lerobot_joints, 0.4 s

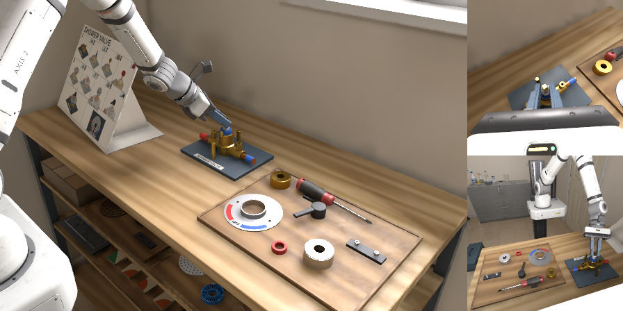R joints -18 42 104 -93 31 -51, 714 88 112, 64 -33 -69, -46 -89 -1, 17. Torso joints 526. Base. Camera -15 -664 639, 61 60 -52, 70 -72 -1
{"j1.pos": -17.5, "j2.pos": 41.7, "j3.pos": 103.7, "j4.pos": -93.1, "j5.pos": 30.5, "j6.pos": -51.3, "grip.pos": 15, "t1.pos": 526.3, "forward.pos": 0.0, "left.pos": 0.0, "turn_left.pos": 0.0}

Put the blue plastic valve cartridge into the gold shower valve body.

{"j1.pos": -17.2, "j2.pos": 42.1, "j3.pos": 103.5, "j4.pos": -92.5, "j5.pos": 29.9, "j6.pos": -51.9, "grip.pos": 57, "t1.pos": 526.4, "forward.pos": 0.1, "left.pos": 0.0, "turn_left.pos": 0.0}
